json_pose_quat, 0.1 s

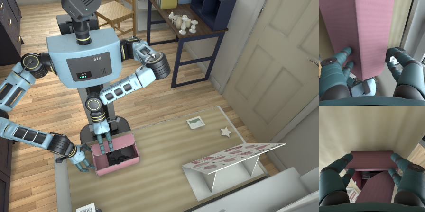R 433 -136 88, 0 35 -94, -100 2 0, 79, tips 19 -48 131, 19 48 131, -19 47 131, -19 -49 131. L 450 -37 209, 45 -1 -90, 90 -1 45, 81, tips 18 46 132, 19 -52 133, -19 -52 133, -19 44 132. Base. Camera 931 -46 1051, -56 31 -77, 40 91 8
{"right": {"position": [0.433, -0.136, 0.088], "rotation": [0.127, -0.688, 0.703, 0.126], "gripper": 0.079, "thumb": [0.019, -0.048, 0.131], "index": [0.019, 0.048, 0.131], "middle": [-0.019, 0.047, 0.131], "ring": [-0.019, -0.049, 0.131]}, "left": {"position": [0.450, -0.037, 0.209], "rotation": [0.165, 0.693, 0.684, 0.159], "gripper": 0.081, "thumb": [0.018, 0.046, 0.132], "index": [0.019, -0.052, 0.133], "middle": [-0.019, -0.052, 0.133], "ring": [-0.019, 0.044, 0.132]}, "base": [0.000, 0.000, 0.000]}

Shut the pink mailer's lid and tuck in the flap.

{"right": {"position": [0.431, -0.135, 0.080], "rotation": [0.121, -0.689, 0.704, 0.121], "gripper": 0.080, "middle": [-0.019, 0.050, 0.133], "ring": [-0.019, -0.046, 0.132]}, "left": {"position": [0.443, -0.037, 0.207], "rotation": [0.174, 0.690, 0.681, 0.170], "gripper": 0.071, "thumb": [0.018, 0.041, 0.132], "index": [0.019, -0.045, 0.133], "middle": [-0.019, -0.046, 0.133], "ring": [-0.019, 0.039, 0.132]}}
